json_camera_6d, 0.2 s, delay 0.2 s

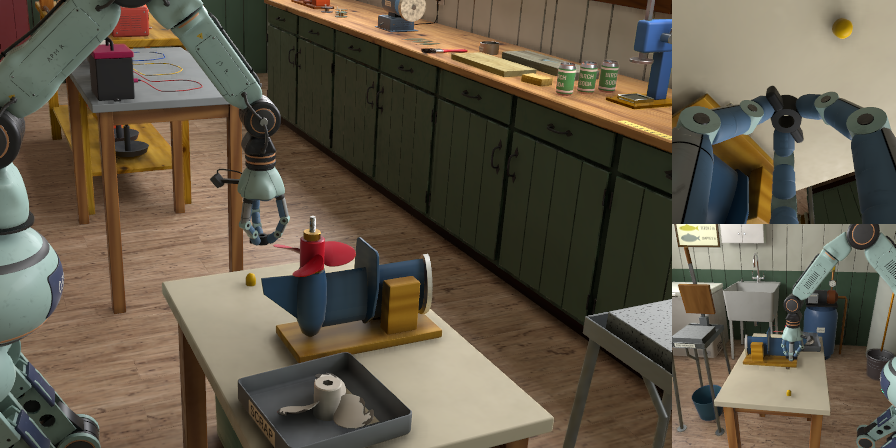R -152 25 1702, -2 93 37, 61 -28 74, 19, tips 0 -16 146, 16 10 147, -15 9 146. Base. Camera 796, 3 -93 -36
{"arm": {"position": [-0.152, 0.025, 1.702], "rotation": [-0.790, -0.238, 0.565, 0.613, -0.283, 0.737], "gripper": 0.019, "thumb": [0.000, -0.016, 0.146], "index": [0.016, 0.010, 0.147], "middle": [-0.015, 0.009, 0.146]}, "base": [0.000, 0.000, 0.000]}

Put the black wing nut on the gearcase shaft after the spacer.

{"arm": {"position": [-0.125, -0.043, 1.635], "rotation": [-0.896, -0.177, 0.408, 0.445, -0.323, 0.835], "gripper": 0.004, "thumb": [0.000, 0.000, 0.138], "index": [-0.007, -0.005, 0.133], "middle": [0.005, -0.002, 0.134]}, "base": [0.000, 0.000, 0.000]}
